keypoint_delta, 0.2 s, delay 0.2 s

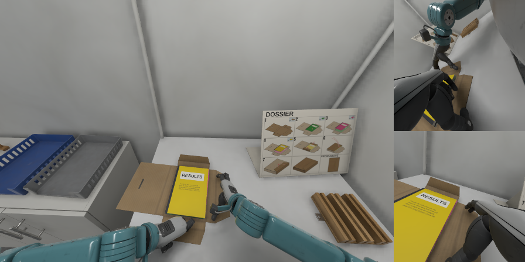R 74 562 268, -40 90 15, 24 -5 97, 96, tips 15 -36 106, 21 130 107, 4 130 108. L -58 561 131, 7 100 5, -79 9 -61, 29, tips 16 -16 107, 16 -78 108, 6 -43 74. Base. Camera 1421, 0 64 77, 100 0 0

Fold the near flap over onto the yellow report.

R500500500t500500500i500500501m499500500 L500516501496501497503500502t500500500i501500500m500500500 B500500500
